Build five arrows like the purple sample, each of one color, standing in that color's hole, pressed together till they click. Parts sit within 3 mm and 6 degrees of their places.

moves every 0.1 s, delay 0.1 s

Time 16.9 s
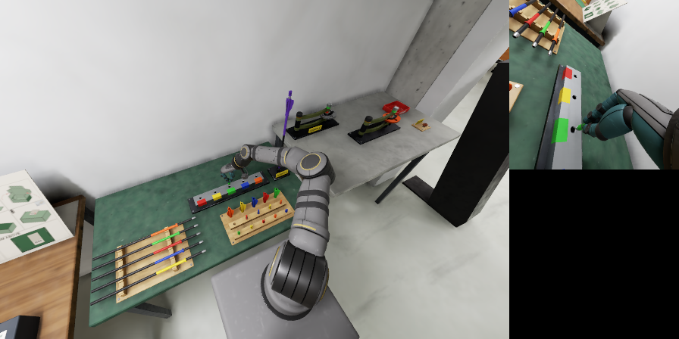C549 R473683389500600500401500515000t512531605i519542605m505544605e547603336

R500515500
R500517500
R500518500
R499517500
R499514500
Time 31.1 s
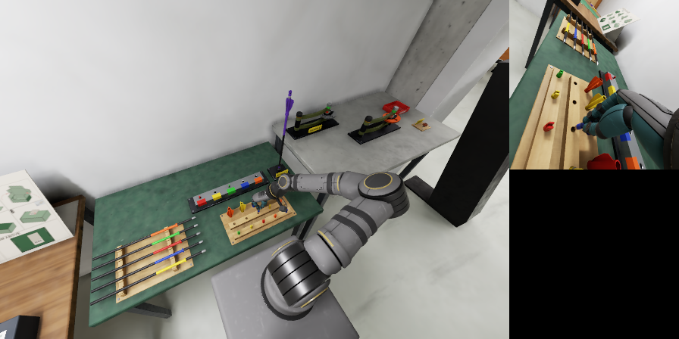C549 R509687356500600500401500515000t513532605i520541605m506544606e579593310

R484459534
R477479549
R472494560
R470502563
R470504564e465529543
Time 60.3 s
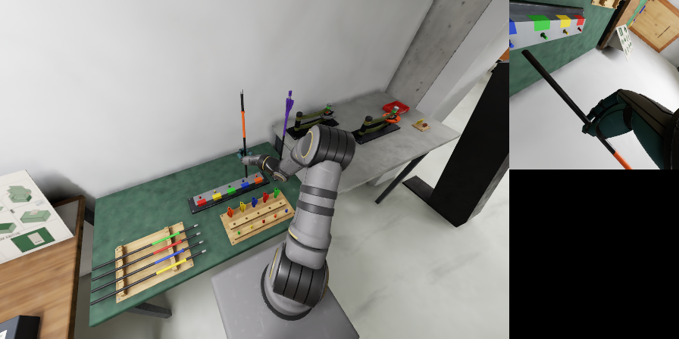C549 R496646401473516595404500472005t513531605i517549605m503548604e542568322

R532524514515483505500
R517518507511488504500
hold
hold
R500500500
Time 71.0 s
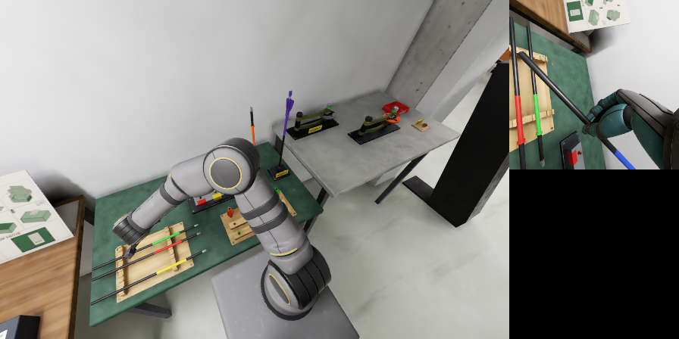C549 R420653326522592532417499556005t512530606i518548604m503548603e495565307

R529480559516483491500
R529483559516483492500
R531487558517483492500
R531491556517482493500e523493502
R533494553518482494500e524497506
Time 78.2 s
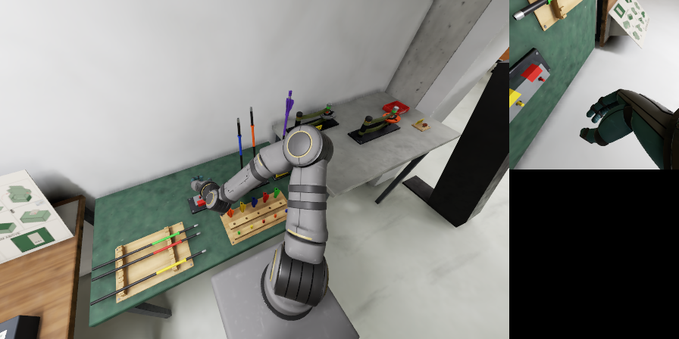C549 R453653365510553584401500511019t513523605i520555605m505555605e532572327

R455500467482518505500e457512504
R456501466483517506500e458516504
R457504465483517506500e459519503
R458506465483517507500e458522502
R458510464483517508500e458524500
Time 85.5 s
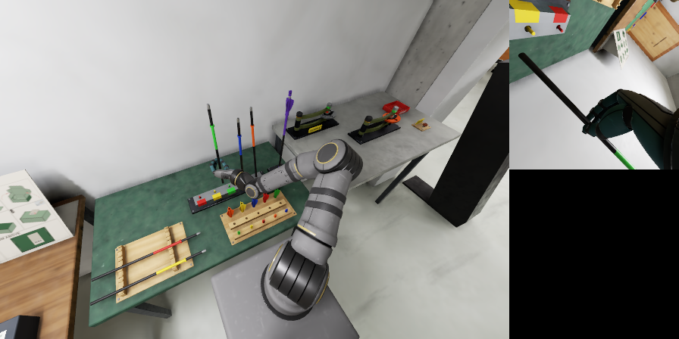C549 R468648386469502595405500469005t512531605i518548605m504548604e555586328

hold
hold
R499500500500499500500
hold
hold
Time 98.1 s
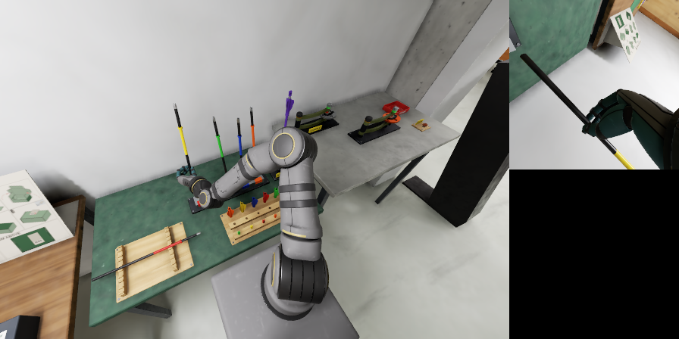C549 R440644372491523597400501490005t513531605i518548605m503548604e528575329

R535517517517482504500
R531522515513480504500
R526524512509479502500
R517518507504484501500
R509511502
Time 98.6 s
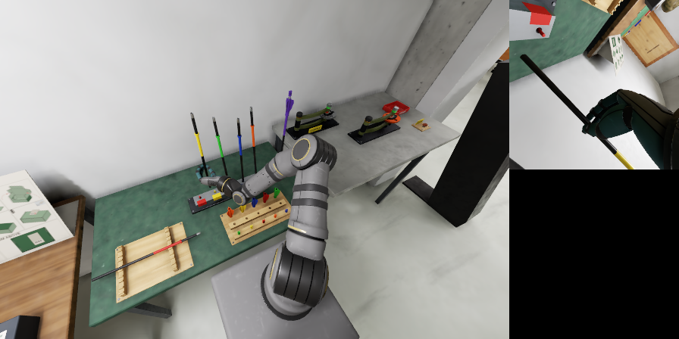C549 R453650379465500594406501465005t513531605i518548605m503548604e541585333

hold
hold
hold
R500503500499500498500
R501507499498500496500
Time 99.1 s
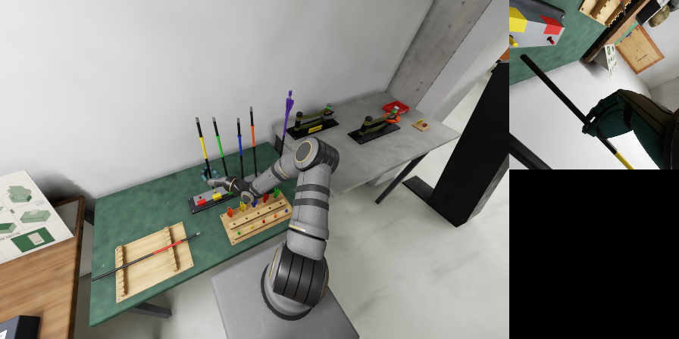C549 R456653380455498589411501455005t513531605i518548605m503548604e543587333

R501507499498500496500
R501504499498500497500
hold
R500500500
hold
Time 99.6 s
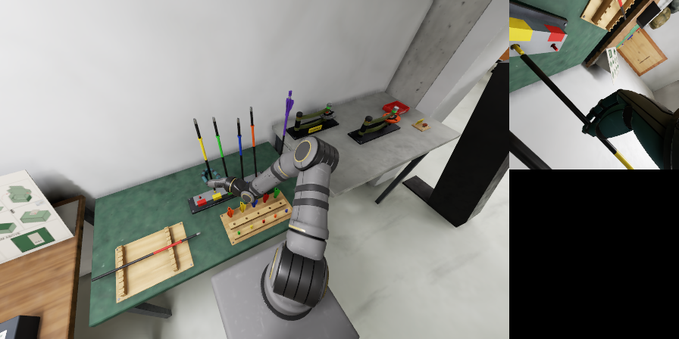C549 R457655379455502589411504455005t513531605i518548605m503548604e542586333

hold
R500501500
R500502500501500501500
R500504500
R500504500
R500505500
R500505500
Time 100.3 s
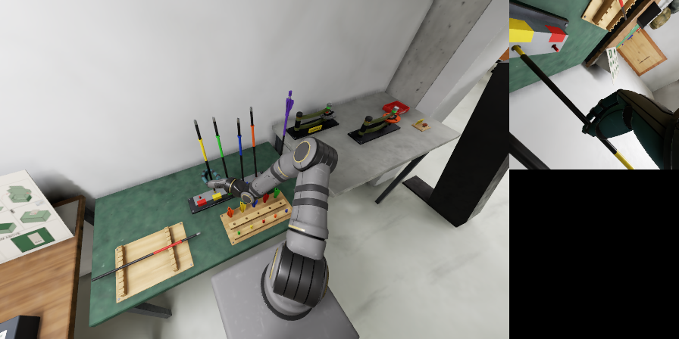C549 R456656379455501589411504455005t513531605i518548605m503548604e542587333

R500504501
hold
R500501500
hold
hold
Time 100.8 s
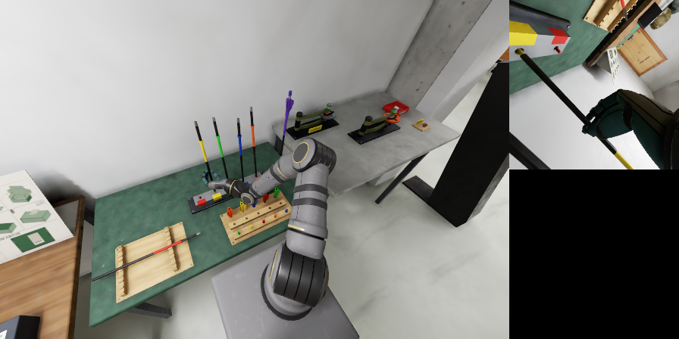C549 R456658379455501589411504455005t513531605i518548605m503548604e542588334

hold
R501504501e503506501
R501508501
R501510501
R500509500
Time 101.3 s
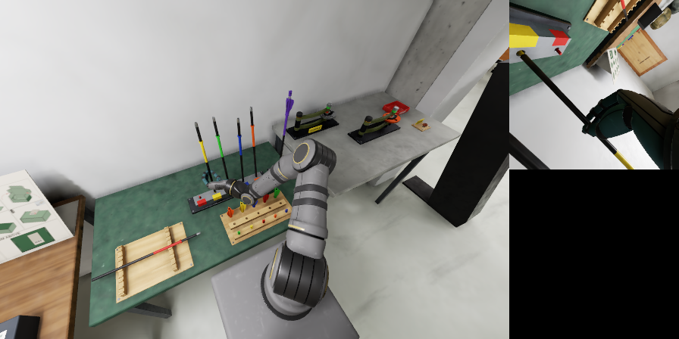C549 R457659379455501589411504455005t513531605i518548605m503548604e542590334

R501508497502500501500
R502506495503500502500
R503503495503500502500
hold
hold
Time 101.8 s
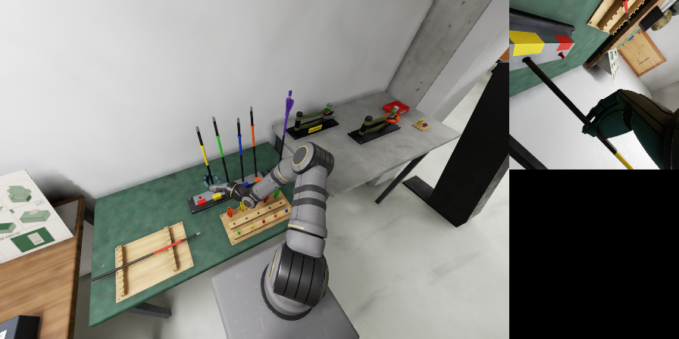C549 R457662378455498589411503455005t512531605i518548605m503548604e542593335

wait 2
Rt500507498i500497499m500497499
R501500498t501500500i500499500m500499500
R507498485498502499500t500499500i500501500m500501500
R512494472496505498500t500499500i500502500m500502500
R505487467491510497500t500499500i500503500m500503500
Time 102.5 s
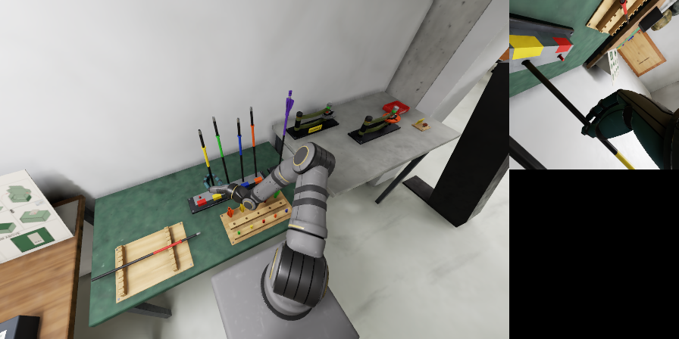C549 R458662376456499590410503456007t512529606i518549605m503549604e543593335

R491480471488514496500t500492499i500507500m500508500
R476478478485517495500t500493499i501506500m501507501
R467479481484517495500t500495499i502503500m502504501e474476495
R464484481483518496500t500499500m502500501e468483498
R463489482482518497500
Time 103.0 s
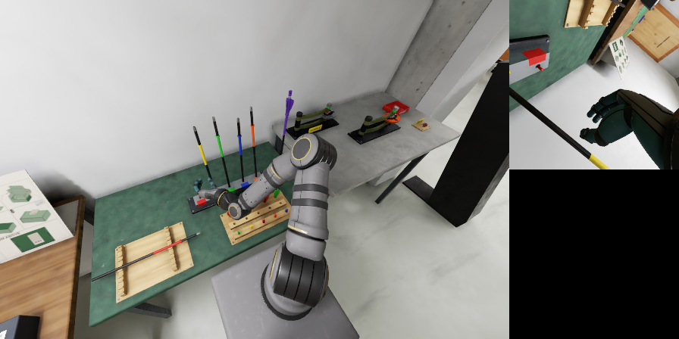C549 R453655365476517595403503475021t512523605i519556605m504556605e540583332

R463494482482518499500
R463497483482518499500
R463498483482518500500e461503501
R464498482482518501500e462507501
R465498480481518502500e465510501
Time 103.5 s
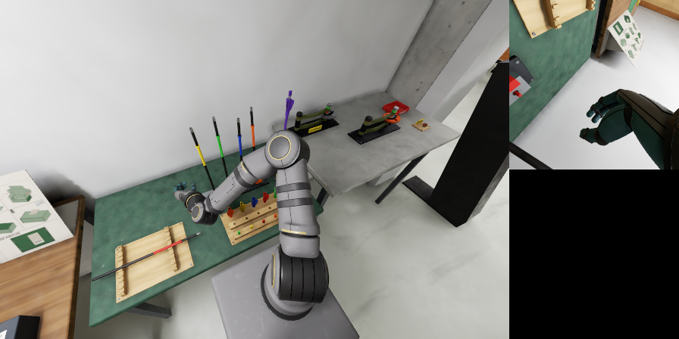C549 R439653358500541591400501499020t512523605i520555605m505555605e524580332

R466498478481518503500e464511499
R468498475482517503500e465512498
R470498473482517504500e466513496
R472500470483517505500e467516496
R473501468483517506500
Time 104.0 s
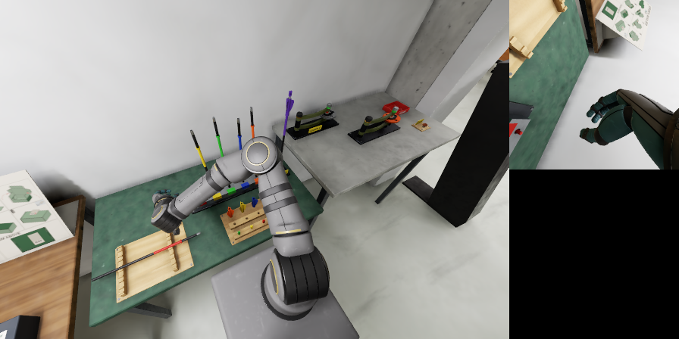C549 R426653348519563575403500524020t512523605i520555605m505555605e510585331

R474503466483517506500
R475506465483517507500
R476509464484517508500
R476512464484517509500e469522489
R476514464485517510500e471523488
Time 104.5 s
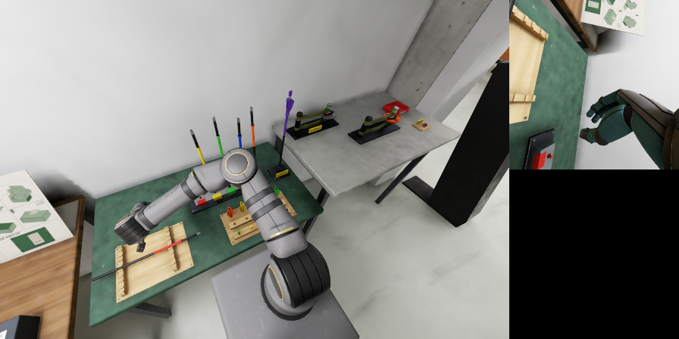C549 R415656333528581552412500547020t512523605i520555605m505555605e496591328

R477517464485517510500e472524487
R477521464486518511500e473525485
R477523465486517512500
R476527467487517513500
R475529469488517513500
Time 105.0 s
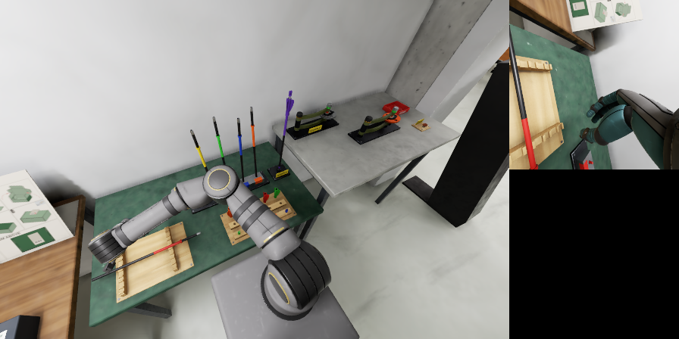C549 R405665317525593527426500567020t512523605i520555605m505555605e485601322

R474533471488517514500
R473536473489517514500
R474539477489517515500
R475542481490517515500
R483548488492514513500e490533482
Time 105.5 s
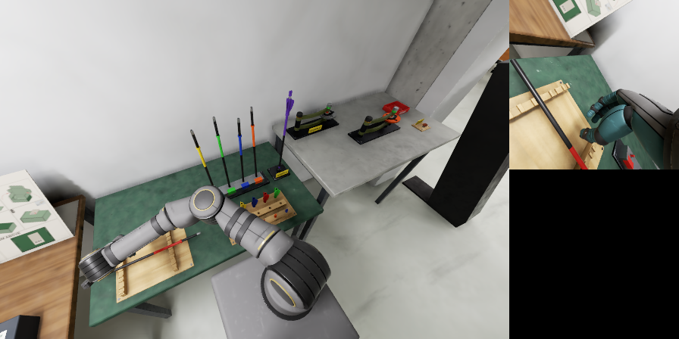C549 R394679305510599507445500584020t512523605i520555605m505555605e476612314

R491553494495510509500e494534484
R498546498497506506500
R501533500
R501517500
hold
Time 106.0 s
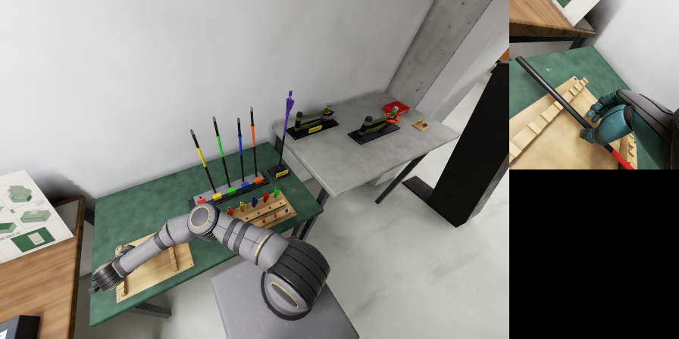C549 R390698302500600500456500590020t512523605i520555605m505555605e473624308

hold
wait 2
Rt501509499i498496500m498493498
hold
Rt501509499i499495500m499494498
Rt501509498i500494499m500494498
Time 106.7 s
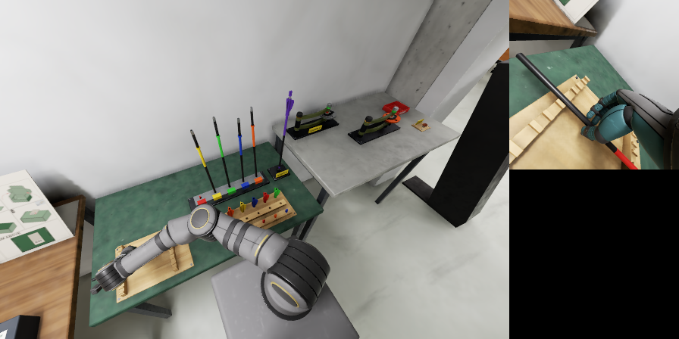C549 R390699302500600500455500590010t513529604i518553605m503550604e473625307

Rt501510498i500494499m500494498
Rt500512497i499493498
Rt500513496i499493497
Rt500514496i499494498m501495498
Rt500514495
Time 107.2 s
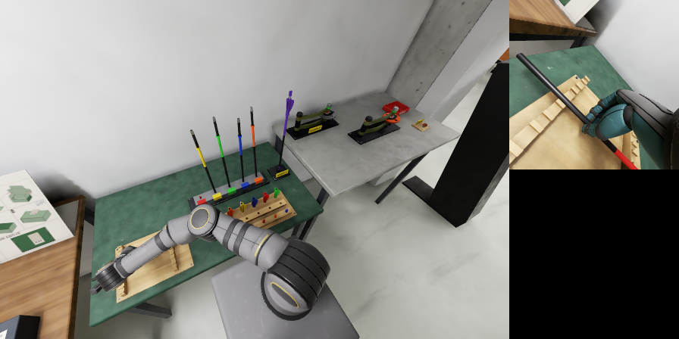C549 R390698302500600500455500590005t513530605i518548605m503549604e473624307

Rt500515495
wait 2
R500477501501500498500
R501454502502500496500
R506436505504498492500
R512434510507496488500e502468509
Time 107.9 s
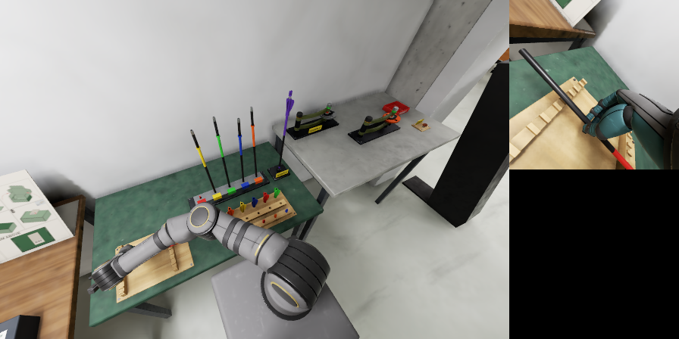C549 R390693302501600501456500590005t513531605i518549605m504549604e473622308

R517440516508491485500
R519446521509487484500
R518452526510484484500
R517456530511483485500
R516460533511483485500
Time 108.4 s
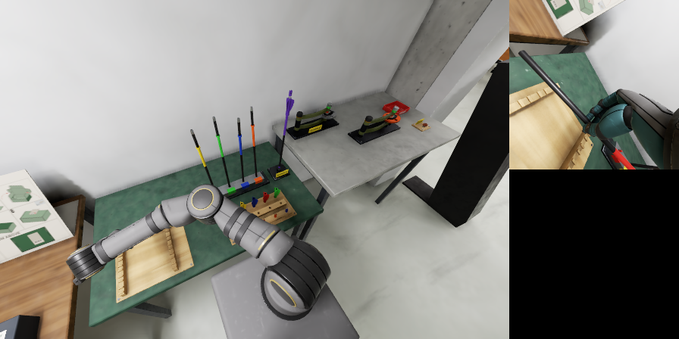C549 R396669309519597513444500583005t513531605i518549605m504549604e476608313

R515463535512483486500
R514467537512483486500
R513471539513482487500
R513474541514482488500e519483514
R513478542514482489500
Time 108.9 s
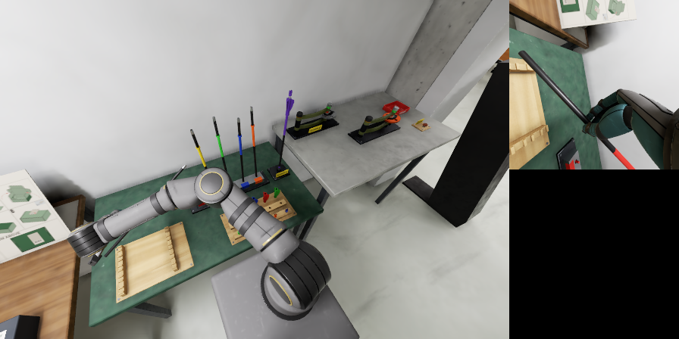C549 R402654324531588535426500567005t513531605i518549605m504549604e482597318

R513481541515483490500
R513484541515483490500
R514488540516483491500
R515491539516483492500
R516495537517483493500e527489513
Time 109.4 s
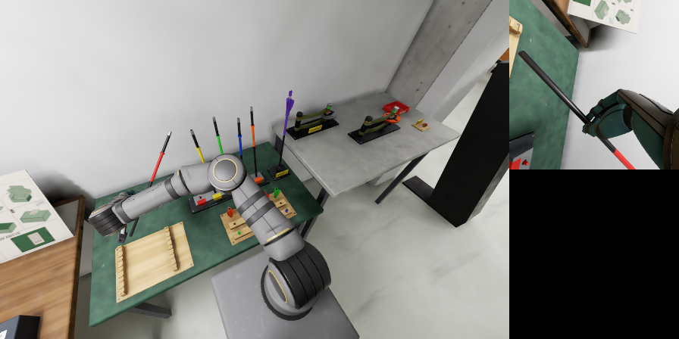C549 R407646339532575558412500548005t513531605i518549605m504549604e490591324

R518497534517483493500
R519500531517482494500
R521501529517482495500
R523501525517482496500
R525501521517483497500e532490508
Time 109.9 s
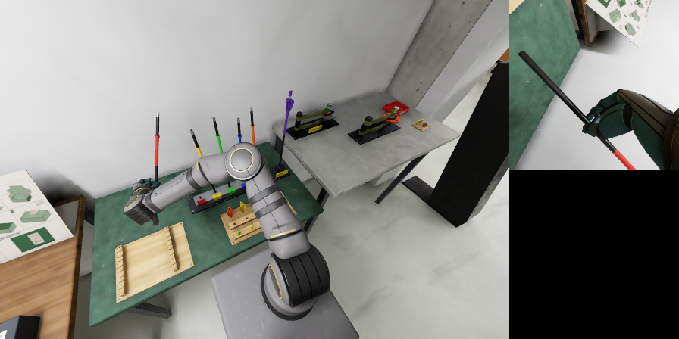C549 R413644356519553583403500522005t513531605i518549605m504549604e501586328

R527502517517483498500e533492508
R529502515518483499500
R530502513518482499500
R530503513518482500500
R530504513517482501500e535502506
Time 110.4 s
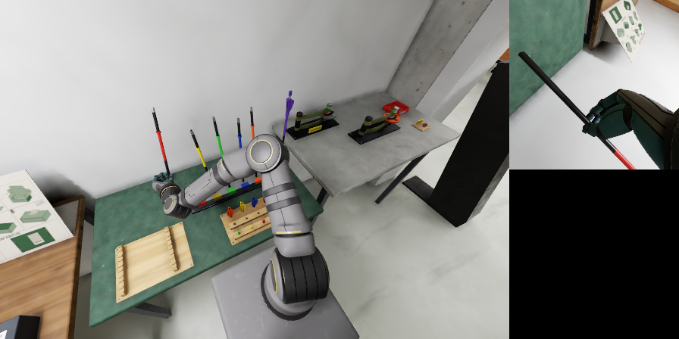C549 R423644364498530595400500498005t513531605i518549605m504549604e514582331

R530507514517482502500
R530512514517482503500
R529517513517482504500
R526522512513480504500
R521523510509480503500
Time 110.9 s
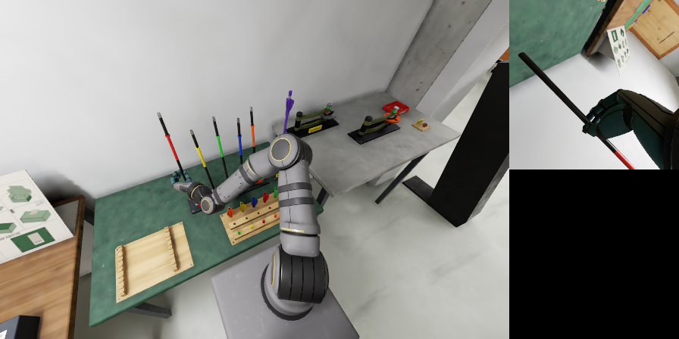C549 R434646369476509597403501475005t513531605i518549605m504549604e528585334

R514518506504484501500
R507510503502491500500
hold
hold
hold
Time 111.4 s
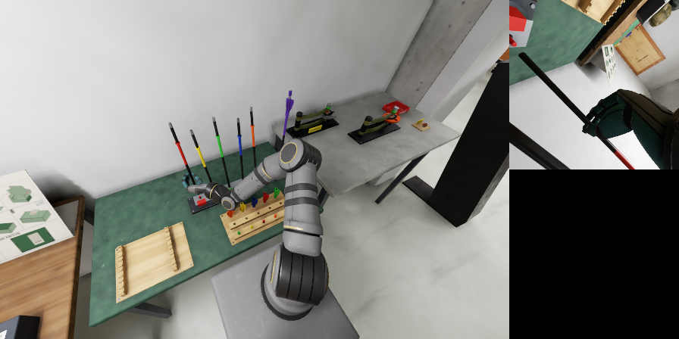C549 R439653371455498589411502455005t513531605i518549605m504549604e534590336

R501500500
R501502500
R501504499499500500500
R501506499
R501507499
R501507500499500500500
R501506500
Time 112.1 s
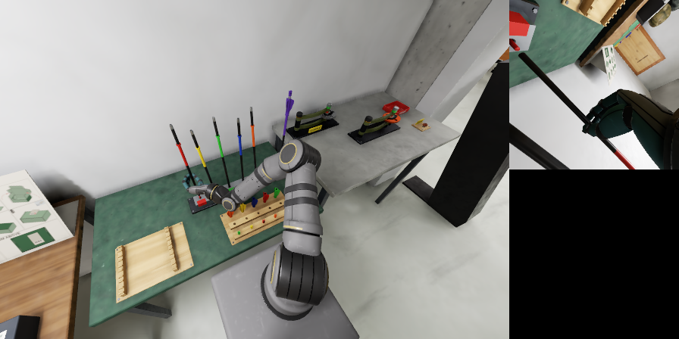C549 R440655371455499589411501455005t513531605i518549605m504549604e534591336

R501505500
R501505500
R500504500
R500503500
hold
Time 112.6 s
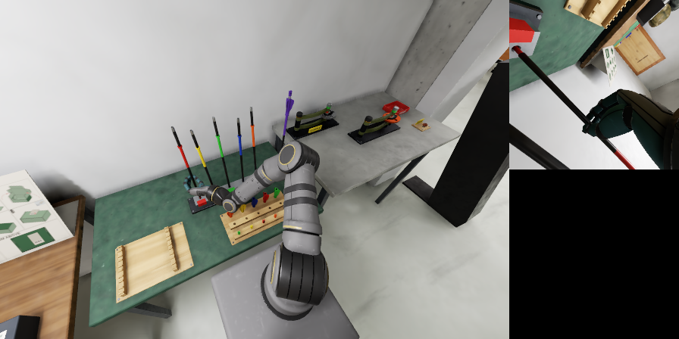C549 R440657371455500589411501455005t513531605i518549605m504549604e533593337

hold
hold
R500504501
R500508501e501508502
R500510500e501512503
R501510500e501512503
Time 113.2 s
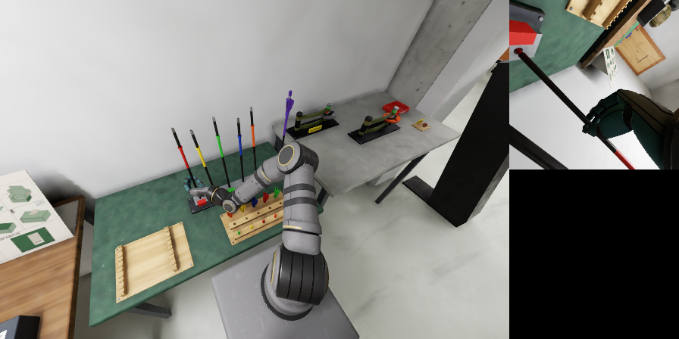C549 R440658371455500589411501455005t513531605i518549605m504549604e533594337

R502507498502500501500e500509502
R503506496503500502500
R503503495503500502500
R502501497502500501500
R501500499
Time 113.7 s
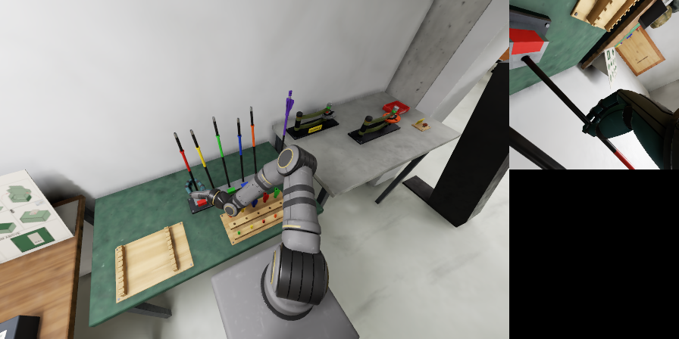C549 R441662370455497589411501455005t513531605i518549605m504549604e533598338

R500500500
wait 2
Rt500504499i500497499m500497499
Rt501500500i500499500m500499500
Rt500499500i500501500m500501500
Rt500499500i500502500m500502500
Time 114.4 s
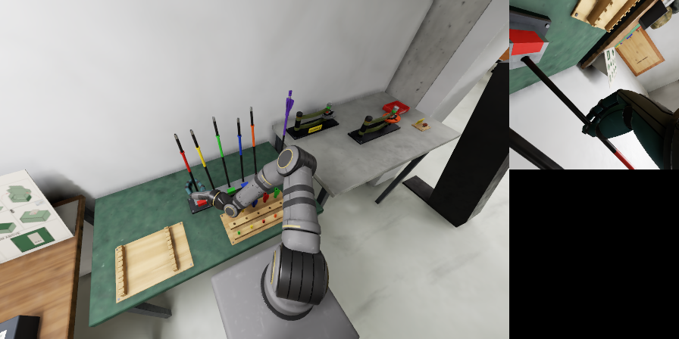C549 R441662370455496589411501455007t513529605i518549605m504549605e533598338

Rt500499500i500503500m500503500
Rt500498500i500503500m500503500
Rt500491499i500508500m500509500
Rt500490499i501508500m501509500
Rt500492499i501505500m501506501
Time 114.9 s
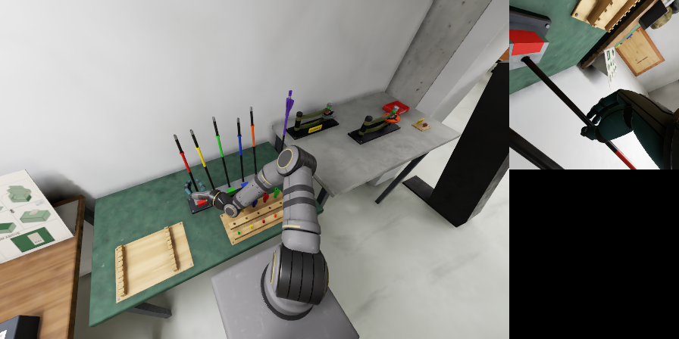C549 R441662370455496589411501455019t513524605i518556605m504556604e533598338

Rt500496500i502502500
Rt500499500m501500500
hold
R502500497
R505500491
R512501478
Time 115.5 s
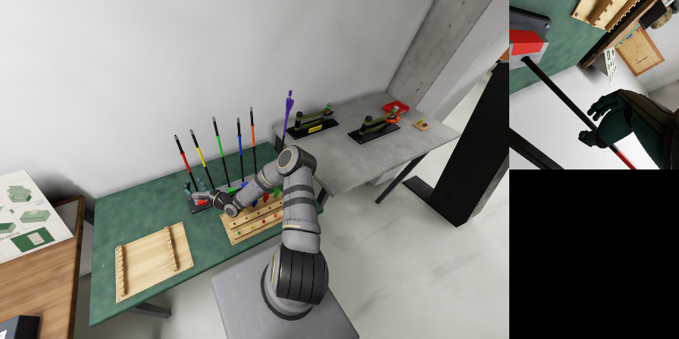C549 R441662370455496589411501455028t513519605i520559605m505560605e533598338

R519502462
R521501459
R515500470
hold
hold
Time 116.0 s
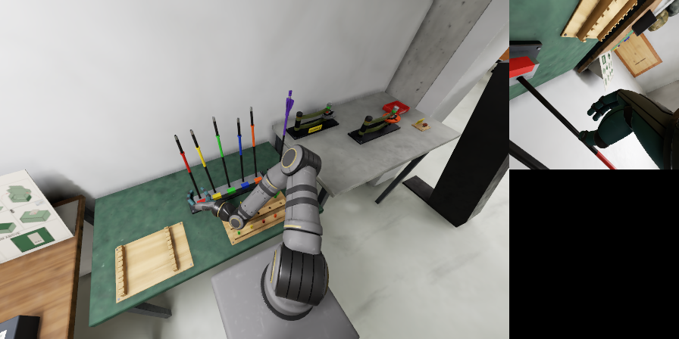C549 R446662358455496589411501455028t513519605i520559605m505560605e536597338

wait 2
R499500500
R497499499498499501500e503503500
R492498497494496502500e503501500
R485496495489493502500e503498499
R478494492484490503500e502495499
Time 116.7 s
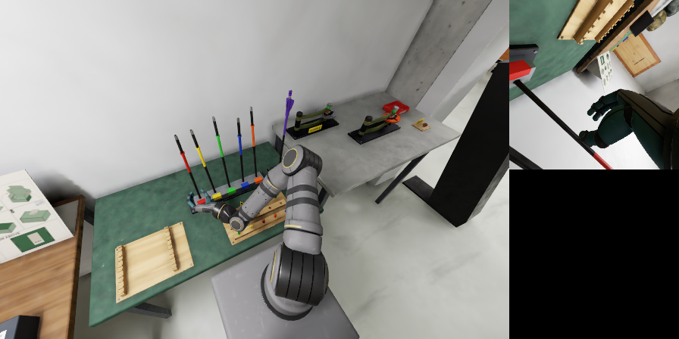C549 R447662356454497589411500454028t513519605i520559605m505560605e537598338

R472492488479488503500e501494498
R469489484474486502500e502492498
R467486480470484501500e503490497
R467483477467483498500e503487496
R468482475464484494500e504488496
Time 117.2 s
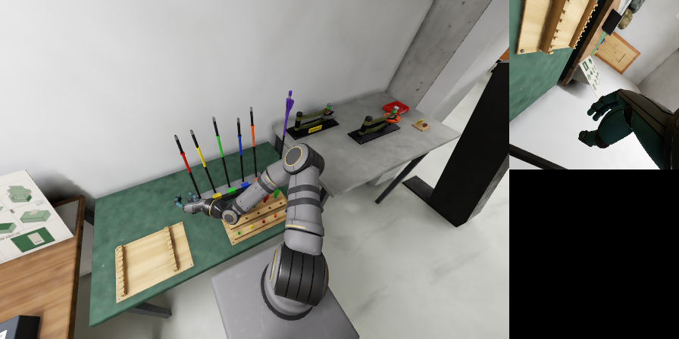C549 R435660350440521577420481443028t513519605i520559605m505560605e538595337

R472480474462486490500e504486495
R478477474460489486500e504486495
R486475476460494481500e505485494
R494473480461500477500e506483493
R502471485464506473500e506483492
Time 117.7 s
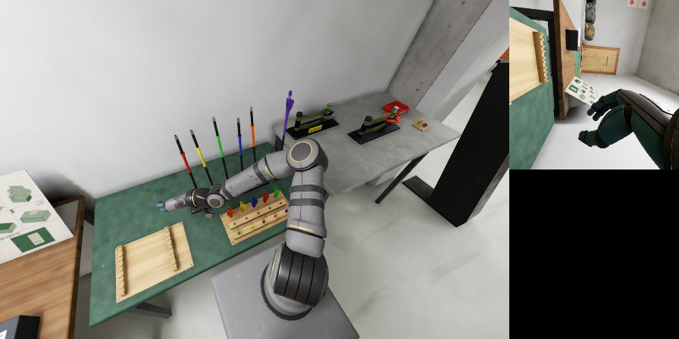C549 R424653339435563543426461445028t513519605i520559605m505560605e539589335

R509468491467514471500e506484492
R515465496470521471500e506484491
R520461503474530472500e506484491
R525458507477537474500e506484490
R528455510482542477500e505484490
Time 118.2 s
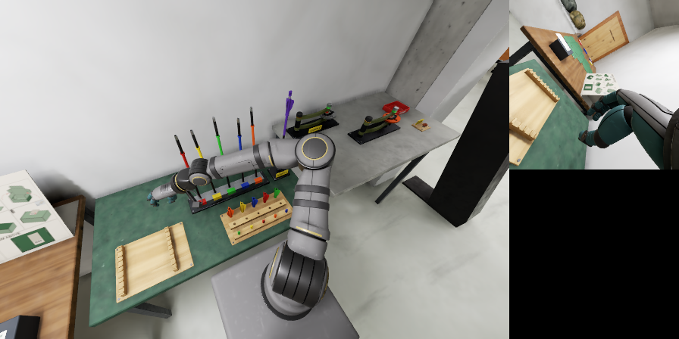C549 R428641334471595514406475478028t513519605i520559605m505560605e541582331

R530453513486546481500e505485490
R531452513490547486500e504485490
R531452513493548490500e504486490
R531453512495547494500e504487490
R530455510498544497500e503489491
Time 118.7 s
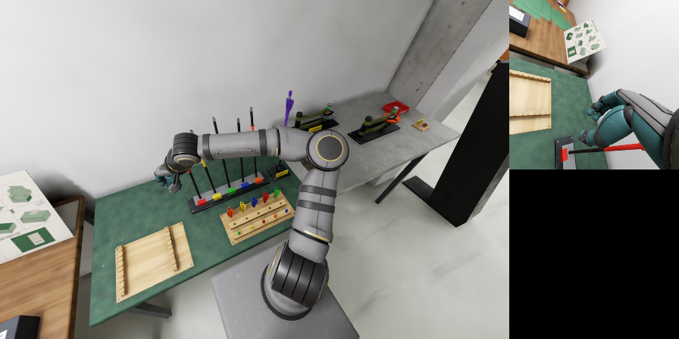C549 R441622338502600502409501541028t513519605i520559605m505560605e544576327

R527459509500540500500e503490492
R524464506501535502500e502492493
R520471505501529503500e501493494
R516478503501522502500e501495495
R511485502501514501500e500496497
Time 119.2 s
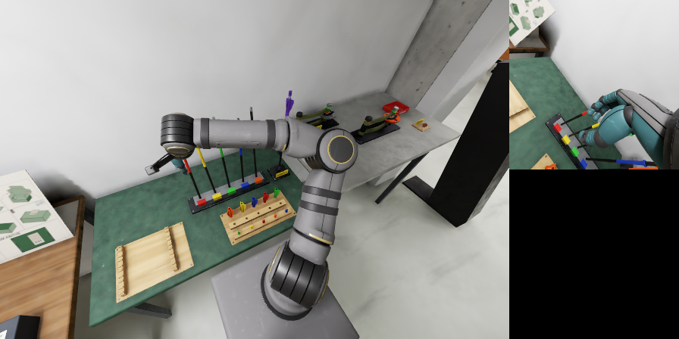C549 R452605341501600499444502583028t513519605i520559605m505560605e545572324

R506492502501508501500
hold
hold
hold
R499494503
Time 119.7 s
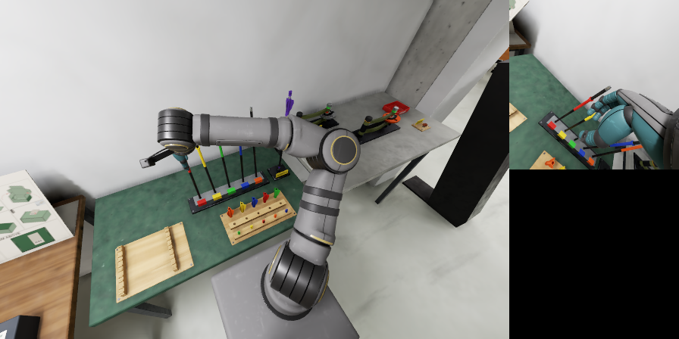C549 R454602342500600500456500590028t513519605i520559605m505560605e545571323

R496486508
R492471518
R487462528
R481468541e470495504
R476482551e464501508
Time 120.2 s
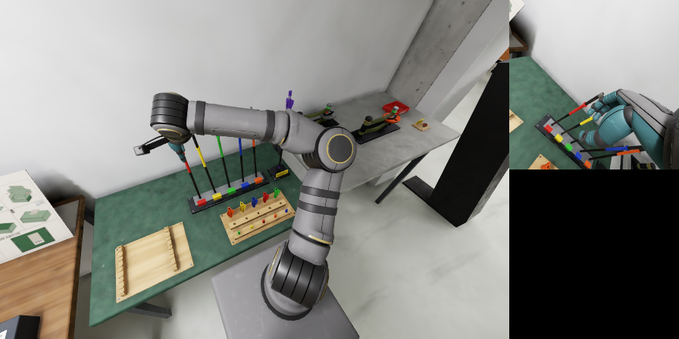C549 R452594347500600500456500590028t513519605i520559605m505560605e542569323

R472496558e461508512
R472502559e459511511
R478503547e466510509
R485503533501500500500
R492505517
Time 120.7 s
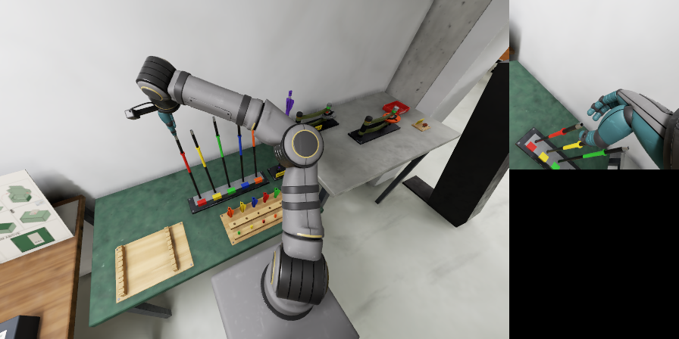C549 R442590368500600499455501590028t513519605i520559605m505560605e527571326

R497508508
R499509503
R501509501
R501508500
R501506500
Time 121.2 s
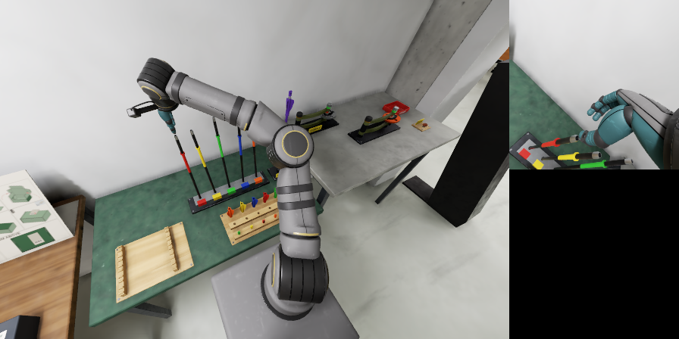C549 R439593372500600500455500590028t513519605i520559605m505560605e524573327

R500504501
R499502503
R498501505
R497501507
R496501508
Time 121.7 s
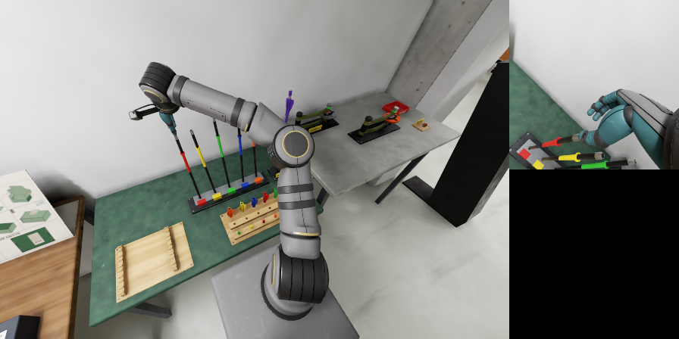C549 R439595373500600500455500590028t513519604i520559605m505560605e524573328

R495502510
R496503510
R496504509
R498507505
R500510501
